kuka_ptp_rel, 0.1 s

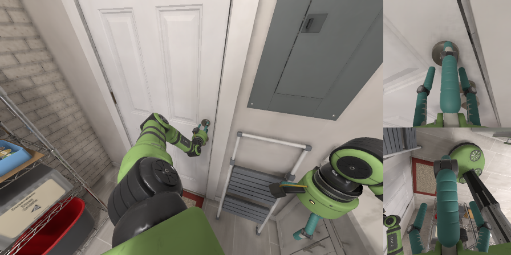R joints 92 2 -83 91 -88 97 -91, 406 81 1122, 0 0 -100, 0 -100 0, 102. L joints 45 76 -97 79 -36 -67 149, 474 670 1002, 71 70 0, 70 -71 0, 56. Torso joints 842. Camera 88 78 1525, 35 72 -60, 90 -44 0

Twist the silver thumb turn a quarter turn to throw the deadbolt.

R: PTP_REL {A1 0.00, A2 -0.02, A3 -0.01, A4 -0.05, A5 0.00, A6 0.00, A7 -0.03}
L: PTP_REL {A1 0.01, A2 -0.14, A3 0.08, A4 -0.30, A5 -0.01, A6 0.19, A7 0.03}
